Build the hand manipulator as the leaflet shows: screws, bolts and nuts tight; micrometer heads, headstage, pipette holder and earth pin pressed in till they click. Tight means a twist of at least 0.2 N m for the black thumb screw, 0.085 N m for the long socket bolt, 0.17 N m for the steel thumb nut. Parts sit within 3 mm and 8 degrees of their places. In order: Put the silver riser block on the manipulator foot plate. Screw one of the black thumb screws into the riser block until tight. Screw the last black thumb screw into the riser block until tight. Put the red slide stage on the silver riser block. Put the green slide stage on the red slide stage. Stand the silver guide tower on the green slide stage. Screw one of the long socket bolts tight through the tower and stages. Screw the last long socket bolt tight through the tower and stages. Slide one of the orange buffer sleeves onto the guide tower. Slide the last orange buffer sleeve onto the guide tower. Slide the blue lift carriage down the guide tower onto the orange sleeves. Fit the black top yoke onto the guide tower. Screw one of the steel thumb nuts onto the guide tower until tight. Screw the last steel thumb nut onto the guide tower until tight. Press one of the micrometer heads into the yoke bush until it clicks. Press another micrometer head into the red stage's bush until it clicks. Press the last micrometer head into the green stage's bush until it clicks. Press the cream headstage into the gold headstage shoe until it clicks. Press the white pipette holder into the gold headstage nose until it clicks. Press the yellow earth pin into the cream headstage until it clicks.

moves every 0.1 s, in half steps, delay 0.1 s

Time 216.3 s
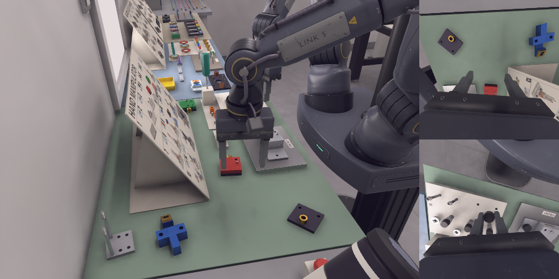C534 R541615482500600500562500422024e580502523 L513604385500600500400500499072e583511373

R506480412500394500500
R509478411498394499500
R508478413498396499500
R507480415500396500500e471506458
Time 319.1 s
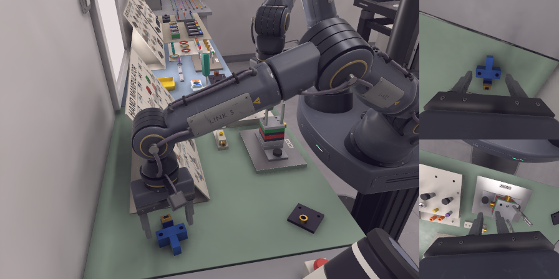C534 R536603449500600500567500426030e567504509 L473624361500600500406500465076e547540373

R504502511500400500500
R505506509500400500500
R505510509500406500500
R504518511500416500500
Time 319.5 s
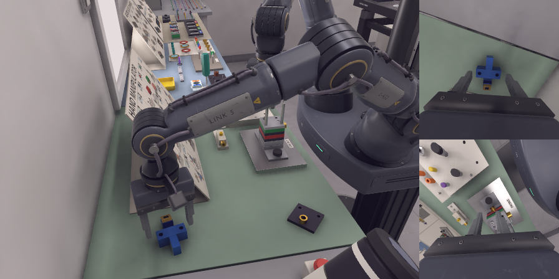C534 R537604450500600500599500488030e564506512 L473624361500600500406500465076e547540373

R504544515500440500500
R507568519500464500500
R506572512500482500500
R505560503500492500500
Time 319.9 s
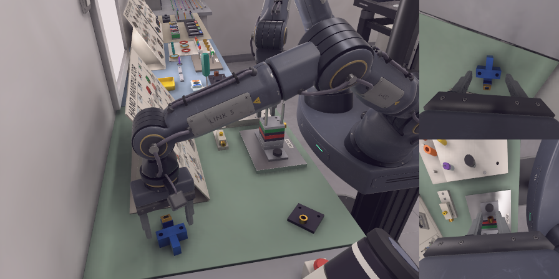C534 R538618453501600500599499513030e558509510 L473624361500600500406500465076e547540373

R505536498
R503510499499500502500
hold
hold
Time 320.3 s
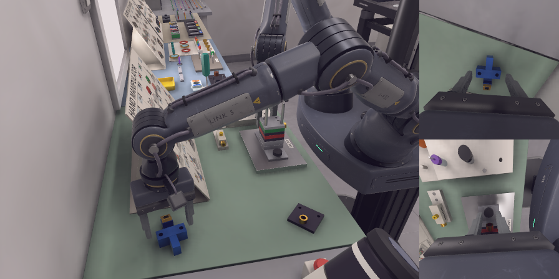C534 R538621452500600500599500513030e556510508 L474624361500600500406500465076e547540373

hold
R502514501500488500500
R502528501500474500500
R502528501500454500500
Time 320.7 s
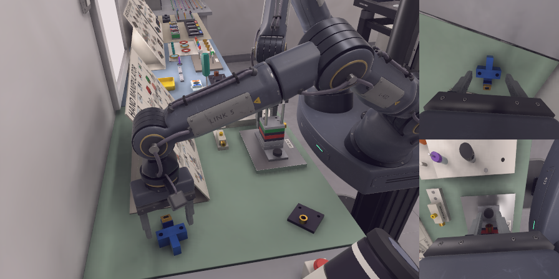C534 R538624452500600500597500522030e554511507 L473624361500600500406500465076e547540373

R502520501500440500470
R502510501500456500500
R502504501
hold
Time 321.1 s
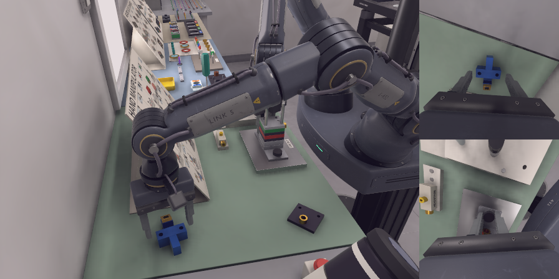C534 R538627452500600500587500550024e550513507 L473624361500600500406500465076e547540373

hold
hold
R503500504500528500500
R503500504500558500500
R503500504500572500500e509494491
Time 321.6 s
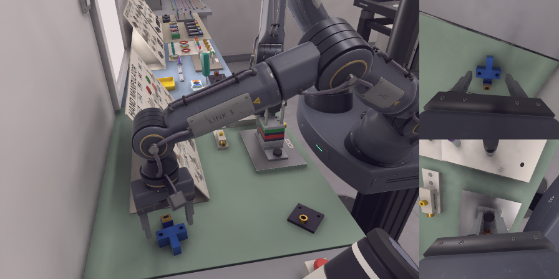C534 R538627452500600500596500526024e551512506 L473624361500600500406500465076e547540373

R503500504500572500500
R503500504500572500500
R504500502500568500500
R504498502500544500500
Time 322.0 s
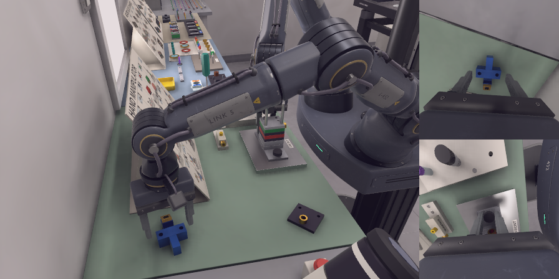C534 R538627452500600500598500480024e554511503 L473624361500600500406500465076e547540373

hold
hold
hold
R504498502501502498510
hold
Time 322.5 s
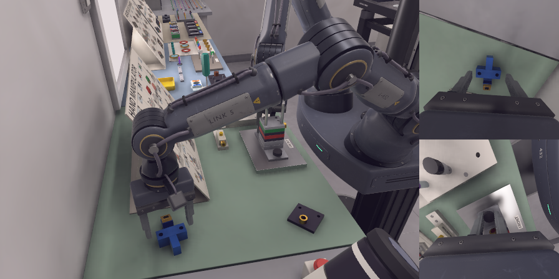C534 R538627452500600500597500476023e555511503 L473624361500600500406500465076e547540373

hold
hold
hold
hold
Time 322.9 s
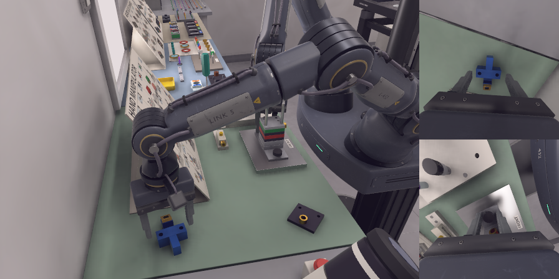C534 R538627452500600500597500476033e555511503 L473624361500600500406500465076e547540373

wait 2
R501478503
R501458503
R500446500
R501444507499500502497
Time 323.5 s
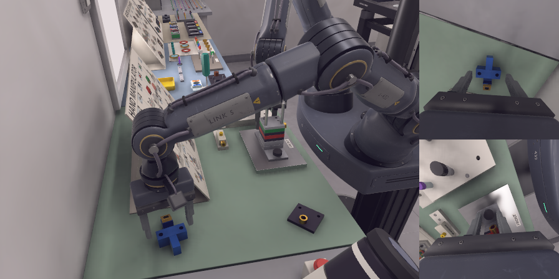C534 R538619452500600500597500476033e558508507 L474624361500600500406500465076e547540373

R503452541500494500497
R506464580500488500500
R504476608500484500500
R501486623500480500496
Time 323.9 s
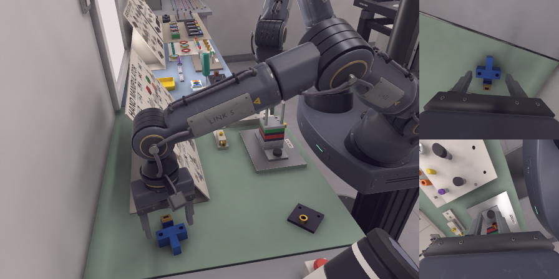C534 R538612464500600500598500481030e569505521 L473624361500600500406500465076e547540373

R498492625500480500500
R499492628500480500497
R500492626503480499500
R499492628503478499500
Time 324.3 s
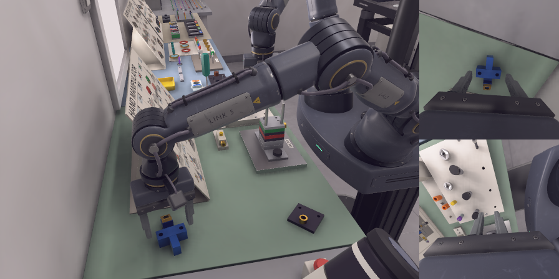C534 R538610494500600499600500498023e586504535 L474624361500600500406500465076e547540373

R499492623502478501500
R498494621502480501497
R501510591502486501500
R500526555500492500500
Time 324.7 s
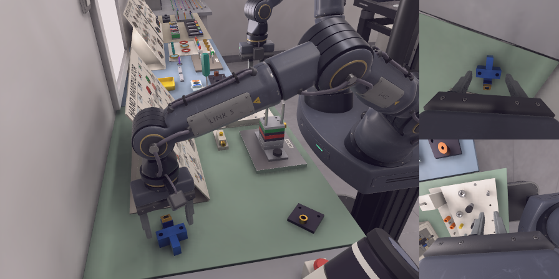C534 R537610517500600499599500512020e597504537 L474624361500600500406500465076e547540373

R499522526502496501500
R500508509502498501500
hold
hold
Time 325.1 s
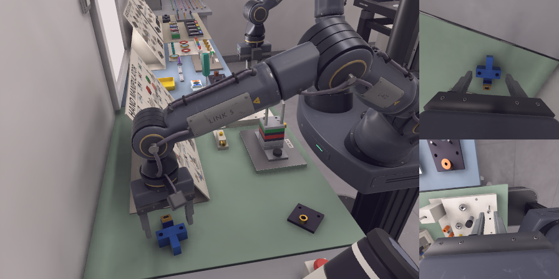C534 R537613521500600499599500514020e596504537 L473624361500600500406500465076e547540373

R500498500
hold
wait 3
R502522501
R501540503500500500480
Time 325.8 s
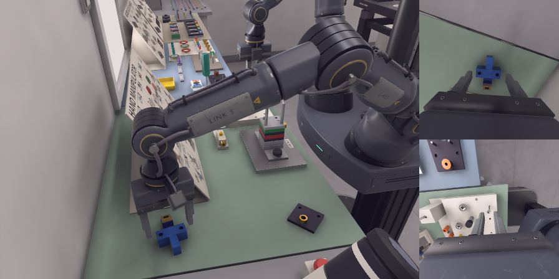C534 R537613521500600500599500514020e594504537 L474624361500600500406500465076e547540373

R501530503
R502510501
hold
hold
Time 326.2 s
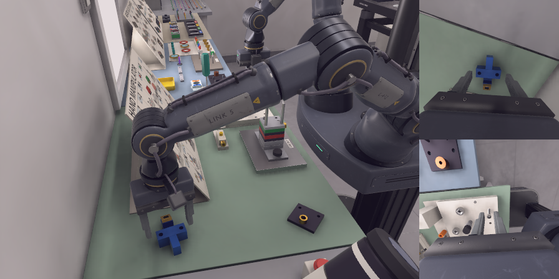C534 R537618521500600500599500514012e590504537 L473624361500600500406500465076e547540373

hold
hold
hold
R502474501
R503448495
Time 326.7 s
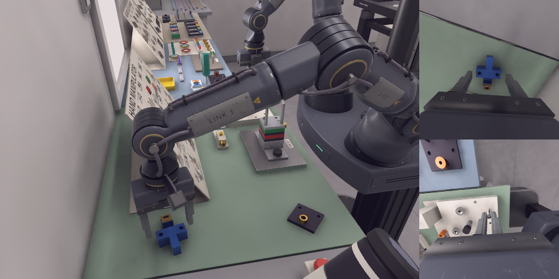C534 R537617521500600500599500514009e592504537 L473624361500600500406500465076e547540373

R504440464500494500500
R507448430500486500500
R508460404500480500500
R511466388498478499500
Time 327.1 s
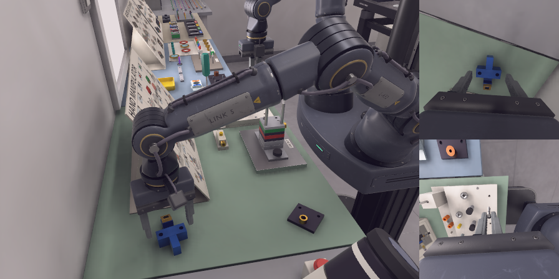C534 R538604505500600500597500524009e597504537 L474624361500600500406500465076e547540373

R512472382498478499500
R511472379498476499500
R511470379498476499500
R511470379498476499500
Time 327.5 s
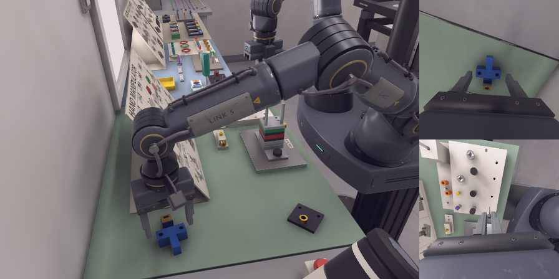C534 R540598479500600500591500541009e586503534 L473624361500600500406500465076e547540373

R511472379498476499500
R512472382498476499500
R513470380500476500500
R510474385500478500500
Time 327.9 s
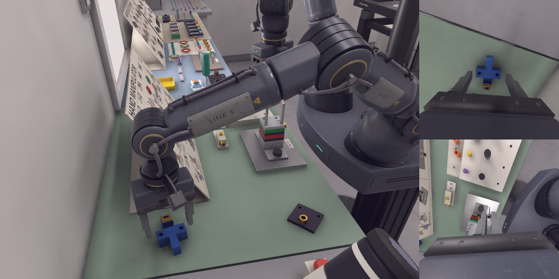C534 R542593457500600500584499554009e572504523 L473624361500600500406500465076e547540373

R507492410498482499500
R507510444497490501500
R504510473497496501500
hold
